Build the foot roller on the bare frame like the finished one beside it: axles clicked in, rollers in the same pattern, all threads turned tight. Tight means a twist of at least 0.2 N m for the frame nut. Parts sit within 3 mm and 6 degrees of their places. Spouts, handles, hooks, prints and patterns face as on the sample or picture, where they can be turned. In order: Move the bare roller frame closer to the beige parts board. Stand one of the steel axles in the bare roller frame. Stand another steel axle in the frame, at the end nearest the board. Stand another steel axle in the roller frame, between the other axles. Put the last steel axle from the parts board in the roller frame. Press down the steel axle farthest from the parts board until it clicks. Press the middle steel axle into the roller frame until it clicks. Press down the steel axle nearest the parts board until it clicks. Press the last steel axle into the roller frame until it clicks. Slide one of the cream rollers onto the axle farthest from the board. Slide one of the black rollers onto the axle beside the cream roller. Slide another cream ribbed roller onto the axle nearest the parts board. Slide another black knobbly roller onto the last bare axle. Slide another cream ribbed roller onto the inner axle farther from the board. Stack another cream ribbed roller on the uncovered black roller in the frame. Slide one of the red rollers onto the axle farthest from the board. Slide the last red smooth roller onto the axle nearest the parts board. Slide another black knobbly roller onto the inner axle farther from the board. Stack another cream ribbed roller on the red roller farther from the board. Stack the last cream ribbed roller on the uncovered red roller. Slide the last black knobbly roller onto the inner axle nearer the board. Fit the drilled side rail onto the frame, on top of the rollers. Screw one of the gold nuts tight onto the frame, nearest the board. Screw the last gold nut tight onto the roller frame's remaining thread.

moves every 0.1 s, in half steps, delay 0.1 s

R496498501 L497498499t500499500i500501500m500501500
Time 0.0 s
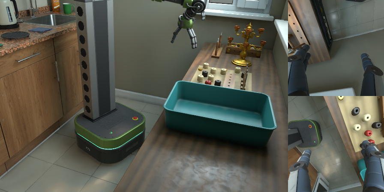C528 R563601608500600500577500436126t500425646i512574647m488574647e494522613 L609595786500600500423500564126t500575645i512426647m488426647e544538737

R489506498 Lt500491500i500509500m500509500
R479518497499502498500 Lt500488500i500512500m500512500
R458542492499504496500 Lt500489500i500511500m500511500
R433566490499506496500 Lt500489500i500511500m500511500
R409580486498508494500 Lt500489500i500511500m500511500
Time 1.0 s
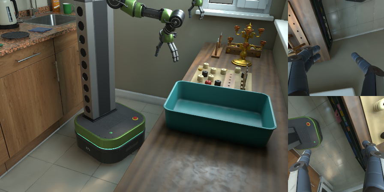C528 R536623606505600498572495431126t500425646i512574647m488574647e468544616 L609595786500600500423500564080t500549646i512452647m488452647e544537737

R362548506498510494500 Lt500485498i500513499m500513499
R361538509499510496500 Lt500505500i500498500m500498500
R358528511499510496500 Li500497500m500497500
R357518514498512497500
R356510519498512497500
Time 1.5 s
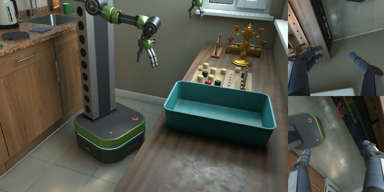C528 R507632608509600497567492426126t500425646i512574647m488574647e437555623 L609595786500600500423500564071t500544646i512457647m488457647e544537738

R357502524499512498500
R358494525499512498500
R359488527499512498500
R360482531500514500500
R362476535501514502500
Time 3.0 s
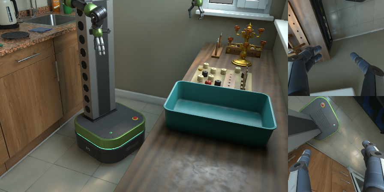C528 R436623630503600496542495409126t500425646i512574647m488574647e374537660 L609595786500600500423500564074t500546646i512455647m488455647e544537738

hold
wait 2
R497500499
R494502499 L494496499
hold
hold
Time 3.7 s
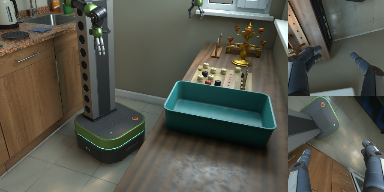C528 R436623629503600497542496409126t500425646i512574647m488574647e374537660 L609595786500600500423500564074t500546646i512455647m488455647e544537737

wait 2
R499504498 L499502498
R499516498e499518498 L499514498e500516500
R499534498e499536498 L499532498e500534500
R499552498e499550498 L497552499e500550500
R499562498e501554497 L497560499e500554500
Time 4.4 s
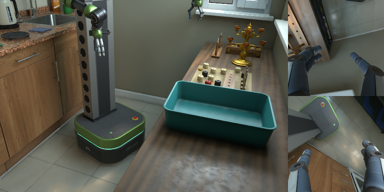C528 R436626629503600496542496409126t500425646i512574647m488574647e375539661 L609597785500600500423500564074t500546646i512455647m488455647e544540737

R497562499e501554497 L497560499e500552500
R497556499e499552498 L499554498e500552500
R497552499e499552498 L499550498e500552500
R497550499e497552499 L499548498e500552500
R499546498e497552499 L497544499e500552500
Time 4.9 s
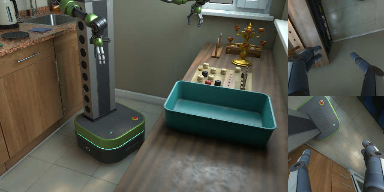C528 R436638629503600496542496409126t500425646i512574647m488574647e375550660 L609610785500600500423500564074t500546646i512455647m488455647e544551737

R499532498e496542501 L497530499e500546500
hold
hold
hold
hold
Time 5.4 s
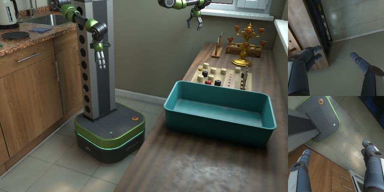C528 R436644629503600496542496409126t500425646i512574647m488574647e374558661 L609616785500600500423500564074t500546646i512455647m488455647e544559737

hold
B502499501
B509496506
B519491513
R499502496 B530485521
B540480527
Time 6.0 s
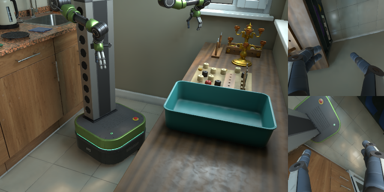C528 R438644627503600496543495410126t500425646i512574647m488574647e377558656 L608616786500600499422501562074t500546646i512455647m488455647e545559736

B549477533
B556474537
B560472541
B562471543
B563472543
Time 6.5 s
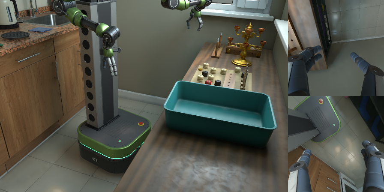C528 R457644601504600497554496416126t500425646i512574647m488574647e393558624 L607616779500600500415500553074t500546646i512455647m488455647e550559722

B562472542
L500500500 B558474539
B552476536
B544479530
B535483525
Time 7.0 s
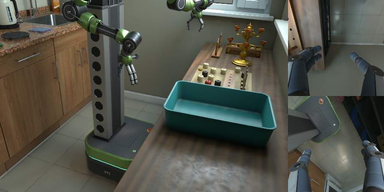C528 R486645574504600498565496424126t500425646i512574647m488574647e418558587 L608616772500600500408500540074t500546646i512455647m488455647e559559708

B525488517
B514493510
hold
hold
hold
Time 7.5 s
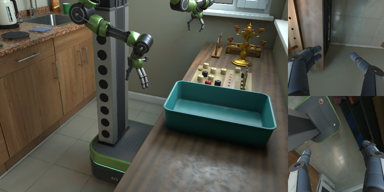C528 R497645565504600498569496428126t500425646i512574647m488574647e428558575 L608616769500600500406500534074t500546646i512455647m488455647e563559703

hold
hold
hold
hold
hold
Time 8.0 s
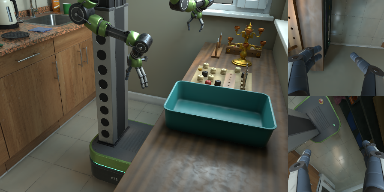C528 R496644565504600498569496428126t500425646i512574647m488574647e428558575 L608616770500600500406500535074t500546646i512455647m488455647e563559703

hold
L498494501506498494500
L500488500513494487500
L502476499524486472500
L502466499533478459500
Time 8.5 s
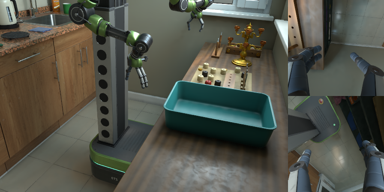C528 R496644565504600498569496428126t500425646i512574647m488574647e428558575 L608616770503600502406502533074t500546646i512455647m488455647e562560702

L502456496538470448500
L504450495540464444500
L506450491536460442500
L508450487530458441500
L512454482524456438500
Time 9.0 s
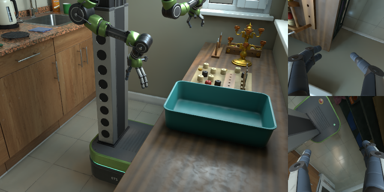C528 R496644565504600498569496428126t500425646i512574647m488574647e428558575 L610607770533589531406529517074t500546646i512455647m488455647e549570690

L517458479518454437500
L522466476511452437500
L528470474504450437500
L535478469496450437500
L541484465490450439500
